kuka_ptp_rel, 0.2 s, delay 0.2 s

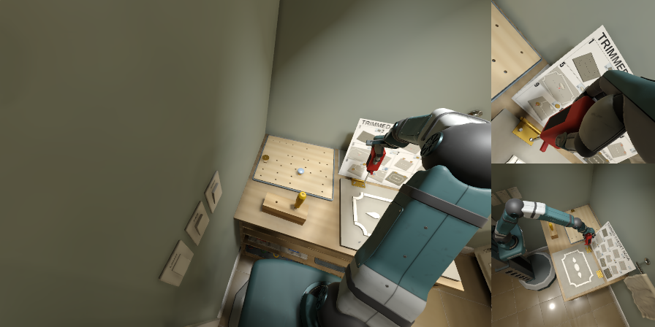R joints 18 34 92 23 -18, 654 -185 221, -12 -16 -98, 99 -5 -11, 36, tips 12 21 124, 16 71 125, 3 72 125. Torso joints 671. Base. Camera 13 194 816, 60 18 -78, 28 -96 0

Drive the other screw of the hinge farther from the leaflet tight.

PTP_REL {A1 0.43, A2 -0.45, A3 0.56, A4 -0.57, A5 6.74}
GRIP(20.0)
SET_thumb({thumb_x 2.1, thumb_y 0.2, thumb_z -0.3})
SET_index({index_x 0.1, index_y 4.6, index_z 2.9})
SET_middle({middle_x 0.3, middle_y -1.9, middle_z -1.2})
